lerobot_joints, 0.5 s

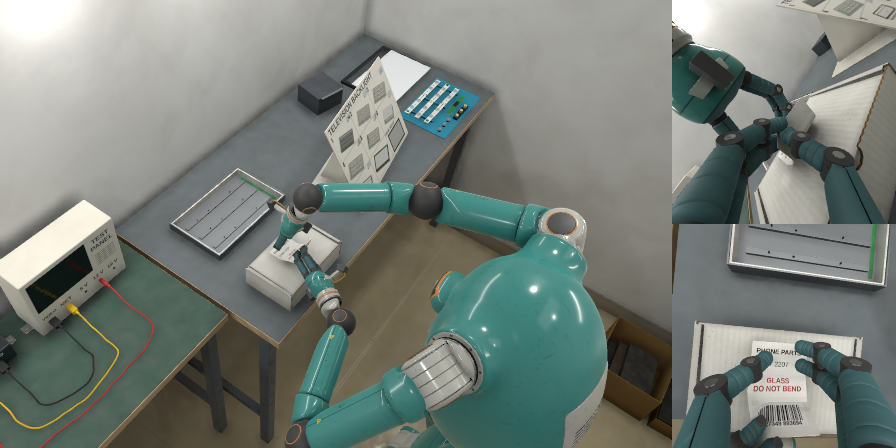R joints 95 6 -52 49 49 -88 128, 613 97 109, 32 0 -95, 31 -95 10, 23, tips 0 -21 145, 12 20 146, -12 20 146. L joints 34 46 -46 121 -36 -43 114, 536 97 119, 93 -36 -6, -25 -52 -81, 0, tips 0 4 144, 12 -4 146, -12 -4 147. Torso joints 454. Base. Camera -120 807 1386, 40 -51 -76, -71 -70 9
{"right_j1.pos": 95.2, "right_j2.pos": 5.8, "right_j3.pos": -52.1, "right_j4.pos": 49.5, "right_j5.pos": 48.8, "right_j6.pos": -87.7, "right_j7.pos": 127.7, "right_grip.pos": 19, "right_thumb_x.pos": 0.0, "right_thumb_y.pos": -20.9, "right_thumb_z.pos": 145.5, "right_index_x.pos": 11.5, "right_index_y.pos": 19.7, "right_index_z.pos": 146.2, "right_middle_x.pos": -11.5, "right_middle_y.pos": 19.6, "right_middle_z.pos": 146.3, "left_j1.pos": 34.0, "left_j2.pos": 45.7, "left_j3.pos": -46.4, "left_j4.pos": 121.0, "left_j5.pos": -36.0, "left_j6.pos": -43.3, "left_j7.pos": 114.3, "left_grip.pos": 0, "left_thumb_x.pos": 0.0, "left_thumb_y.pos": 4.0, "left_thumb_z.pos": 144.5, "left_index_x.pos": 11.5, "left_index_y.pos": -4.4, "left_index_z.pos": 145.9, "left_middle_x.pos": -11.5, "left_middle_y.pos": -4.3, "left_middle_z.pos": 146.5, "t1.pos": 454.3, "forward.pos": 0.0, "left.pos": 0.0, "turn_left.pos": 0.0}

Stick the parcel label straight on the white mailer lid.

{"right_j1.pos": 93.4, "right_j2.pos": 4.4, "right_j3.pos": -52.9, "right_j4.pos": 47.7, "right_j5.pos": 47.4, "right_j6.pos": -85.2, "right_j7.pos": 127.7, "right_grip.pos": 19, "right_thumb_x.pos": 0.0, "right_thumb_y.pos": -21.2, "right_thumb_z.pos": 145.5, "right_index_x.pos": 11.5, "right_index_y.pos": 20.0, "right_index_z.pos": 146.3, "right_middle_x.pos": -11.5, "right_middle_y.pos": 19.9, "right_middle_z.pos": 146.4, "left_j1.pos": 34.1, "left_j2.pos": 45.7, "left_j3.pos": -46.4, "left_j4.pos": 120.9, "left_j5.pos": -35.9, "left_j6.pos": -43.3, "left_j7.pos": 114.3, "left_grip.pos": 0, "left_thumb_x.pos": 0.0, "left_thumb_y.pos": -2.7, "left_thumb_z.pos": 141.3, "left_index_x.pos": 11.5, "left_index_y.pos": 0.6, "left_index_z.pos": 143.9, "left_middle_x.pos": -11.5, "left_middle_y.pos": 1.5, "left_middle_z.pos": 144.2, "t1.pos": 454.3, "forward.pos": 0.2, "left.pos": -0.1, "turn_left.pos": 0.0}
